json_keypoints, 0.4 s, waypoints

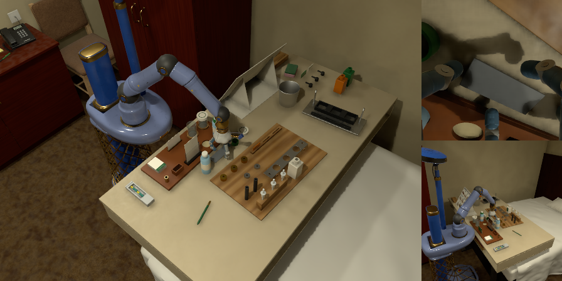R 532 160 899, 0 1 -100, -1 -100 -1, 71, tips 0 -44 147, 38 22 146, -38 22 146. Base. Camera 1343 -759 2332, -47 48 -74, 75 66 -5
{"arm": {"points": [532.2, 159.3, 1018.7, 532.4, 205.9, 899.0, 531.1, 114.5, 898.4], "thumb": [0.0, -43.8, 146.8], "index": [37.8, 21.8, 146.4], "middle": [-37.8, 22.0, 146.3]}, "base": [0.0, 0.0, 0.000]}

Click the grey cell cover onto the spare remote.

{"arm": {"points": [534.6, 157.7, 1003.2, 533.7, 204.9, 883.8, 532.5, 113.6, 882.6], "thumb": [0.0, -43.7, 146.6], "index": [37.4, 21.5, 145.9], "middle": [-38.1, 21.9, 146.3]}, "base": [-0.2, 0.5, 0.001]}
